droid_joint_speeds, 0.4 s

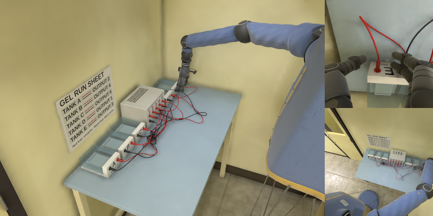R joints 76 46 -101 40 -64 10 -10, 897 -720 46, 8 1 -100, -13 99 0, 64, tips 0 -43 171, 15 43 172, -15 43 173. Torso joints 909. Base. Camera 136 843 1016, 43 -71 -55, -86 -51 -2

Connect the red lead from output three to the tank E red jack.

[0.19, 0.32, 0.10, 0.57, -0.22, -0.19, 0.17, 0.58, 0.000, 0.000, 0.000, 0.000, 0.000, 0.000, 0.000, -0.011, -0.002, 0.000, 0.000, 0.000, 0.000]
